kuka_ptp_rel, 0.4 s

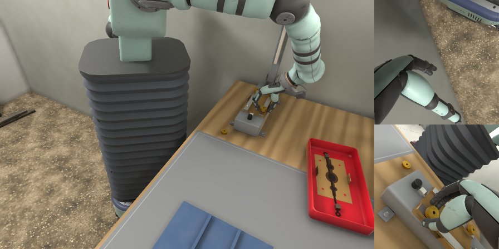R joints 87 43 -127 71 -45 74 20, 420 -230 840, 0 1 -100, -83 56 0, 27, tips 13 19 105, 20 59 105, 6 60 105. L joints -28 10 0 51 0 -30 0, -102 383 501, -68 30 -67, -70 -1 71, 81, tips 13 10 103, 18 -89 104, 3 -89 105. Torso joints 311. Base. Camera -2 -906 1366, 15 75 -64, 98 -17 3

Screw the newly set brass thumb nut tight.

R: PTP_REL {A1 1.23, A2 -6.57, A3 0.43, A4 -2.50, A5 -18.18, A6 11.71, A7 -19.31}
R: GRIP(27.1)
L: PTP_REL {A1 -0.09, A2 -0.07, A3 0.05, A4 0.13, A5 -0.16, A6 -0.04, A7 0.08}
